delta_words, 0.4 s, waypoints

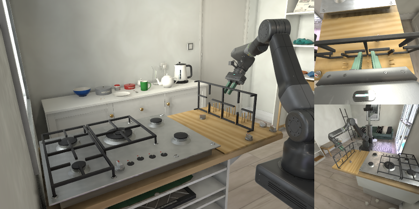R 400 349 1317, -56 76 -32, -49 0 87, 24. Base. Camera 519, -1 30 95, 100 4 0

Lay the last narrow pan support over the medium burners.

R left 30 down 39 near 18 tipaway 0
